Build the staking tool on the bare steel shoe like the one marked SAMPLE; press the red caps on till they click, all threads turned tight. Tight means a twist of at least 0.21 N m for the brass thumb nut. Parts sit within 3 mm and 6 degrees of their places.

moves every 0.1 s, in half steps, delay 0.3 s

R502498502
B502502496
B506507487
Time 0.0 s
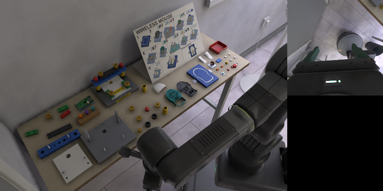C551 R502683312500600500524500597110e583595346

B511513475
B517520463
R498502500 B523525451
B527530442
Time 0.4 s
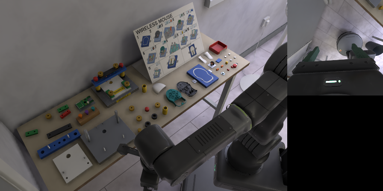C551 R501683313500600500525500597110e582595345

B531533435
B533536429
B535537425
B536538424
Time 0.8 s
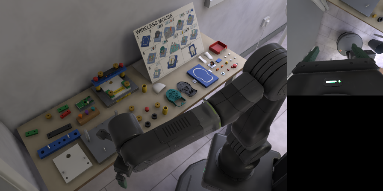C551 R484683323500600500538500592110e569595343

B536538425
B534536428
B531533434
B527529442
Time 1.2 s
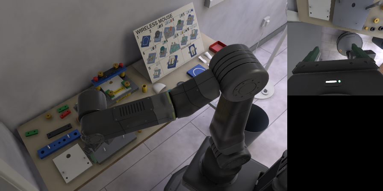C551 R461683342500600500558500581110e549595343

B523525451
B518520461
B512514473
B506507486
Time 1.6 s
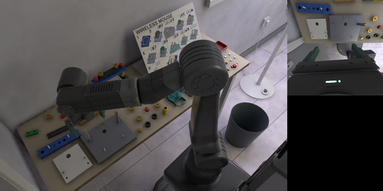C551 R444683364500600500573500568110e530595347

hold
hold
hold
hold
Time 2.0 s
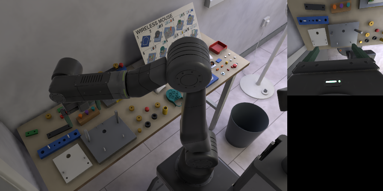C551 R438683375500600500579500561110e523595350

hold
hold
R516510504500506500460
R533522510500514500460
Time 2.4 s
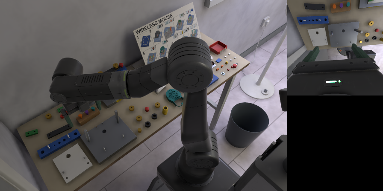C551 R438683374500600500579500561110e523595350

R560540519500526500460
R580556525500536500500
R592564528500540500500
R596568526500542500460
R598568527500542500464
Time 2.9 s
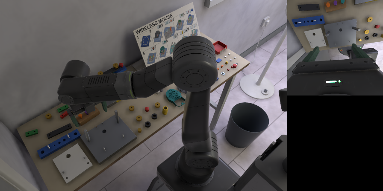C551 R445688376500600500585500552110e527594350

R597568529500542500500
R596570528502542500500
R590570528502540500500
R572570522500532498500
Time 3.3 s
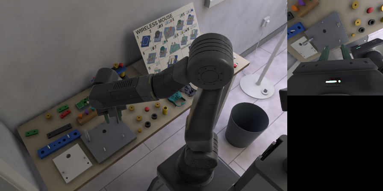C551 R463701381500600500596500527039e536593350

R551566516500522498500
R527550507500512500500
R512530503
R502514500
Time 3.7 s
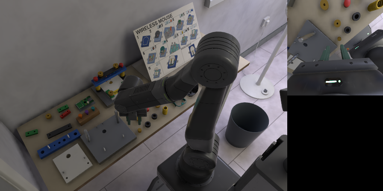C551 R483717387499600500600501497034e537593352

hold
hold
hold
hold
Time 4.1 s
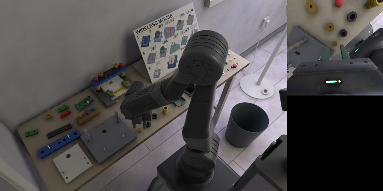C551 R488726389500600500599500489034e531594354

R500508500
R500518502
R502528502
R502534500
R500528500
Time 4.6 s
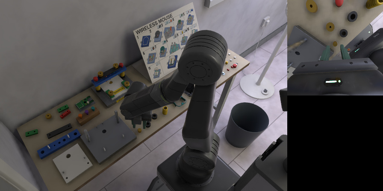C551 R488727389500600500599500489034e530594354

R500516500
R502506500
hold
hold
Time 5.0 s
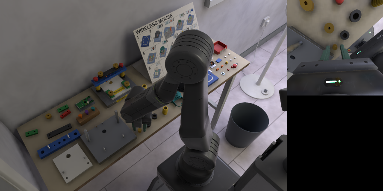C551 R488734389500600500599500489034e523596357

R500500500500502500466
hold
hold
hold
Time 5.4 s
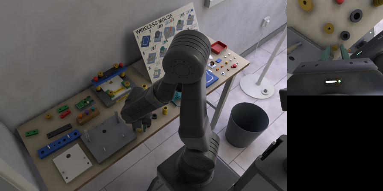C551 R488734389500600500599500489034e522596358

hold
hold
R500478500
R500456500
R494432497
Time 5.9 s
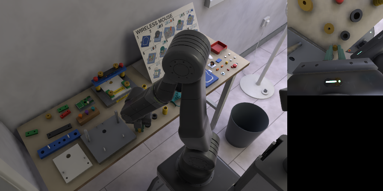C551 R488735389500600500599500488016e522596358

R484420498
R472436499
R456466497
R428492496
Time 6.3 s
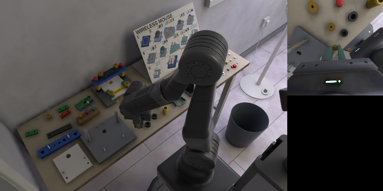C551 R487726389500600500599500488016e531594354

R402508495
R384518496
R382522495
R400530495
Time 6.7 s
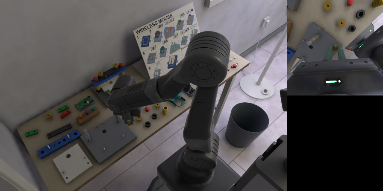C551 R474717388500600500599500488016e532594353

R424536496
R458534497
R484528500
R498516500
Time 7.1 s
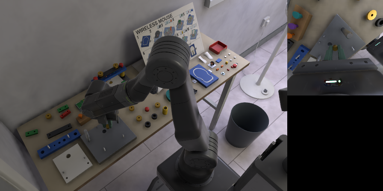C551 R451723387501600500599499488016e511599356

hold
hold
hold
hold
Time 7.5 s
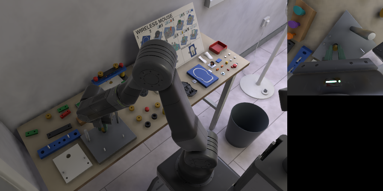C551 R447728387500600500599500488016e503602358

hold
R504496500
hold
R504498500
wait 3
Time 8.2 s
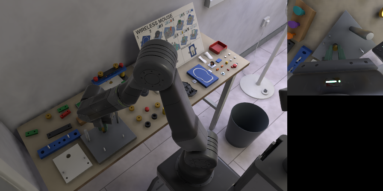C551 R447728387500600500599500488016e504602358

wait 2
R502500500
R502504500
R502508500
R502510500
R502508500
R502508500
R502508500
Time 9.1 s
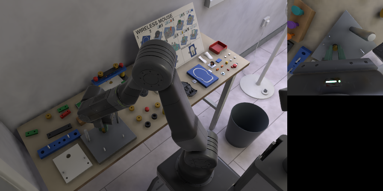C551 R447729387500600500599500488016e503602358

R502508500
R502504500
R502502500
hold
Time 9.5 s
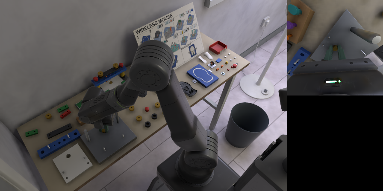C551 R447731387500600500599500488016e501603358

hold
R502500498500500500510
hold
hold
R502500500
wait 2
R502490500
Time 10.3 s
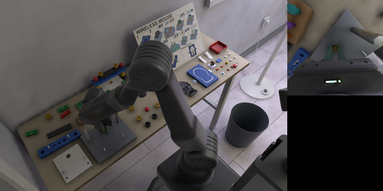C551 R447732387500600500599500488016e501604358

R502472500
R496446498500498500500
R485418494502492500500
R471408485500484500540
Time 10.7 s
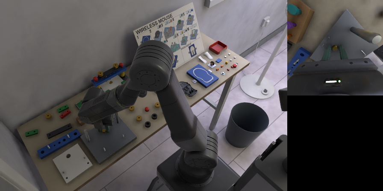C551 R447731387500600500599500488026e501603358

R461416472500476500540
R454438457500470500540
R450460440500464500540
R448486426500458500540
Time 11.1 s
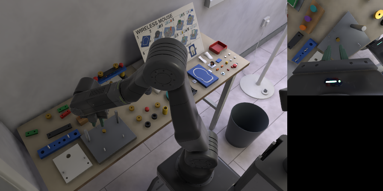C551 R443714385500600500600500497026e510600355

R447510412500452500540
R450532404498448500540
R452550404498450500523
R458560419500458502500
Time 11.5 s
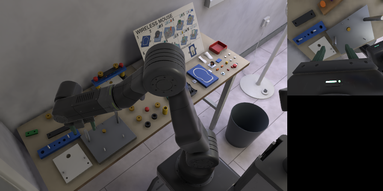C551 R433707373500600501598500521066e508600351

R468562438500468502500
R482554462498480500500
R494542483498492500500
R500524496500498502500
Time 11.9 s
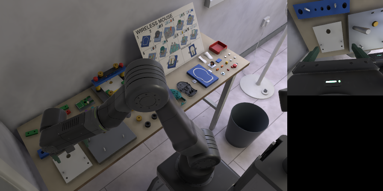C551 R421718351500600501582499557110e497605343

R502508500
hold
hold
hold
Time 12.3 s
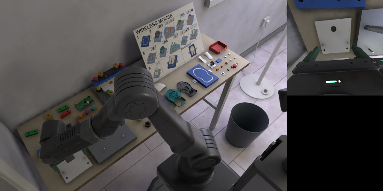C551 R419726348500600500578500563110e491609340

hold
R502508500
R502518500
R502530500
R502534502
R502528502
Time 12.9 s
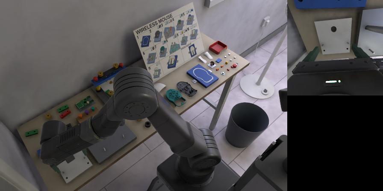C551 R419728348500600500578500563110e490609340

R502518500
hold
R502500500
R502498500500500500460
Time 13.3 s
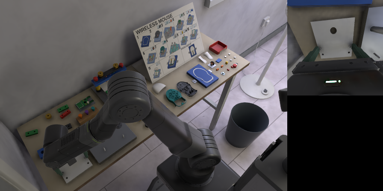C551 R419734348500600500578500563110e486612340

R502500500500500500460
R502500500500500500460
R502498500500500500460
R502498500500500500490
R502498500500500500490
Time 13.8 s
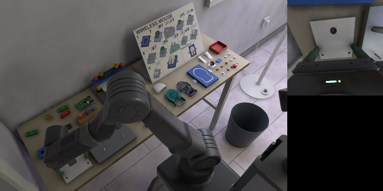C551 R419735348500600500578500563106e486612340

R502498500500500500490
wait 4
R502482500
R502458500
R502426500
R504400502
R510394505
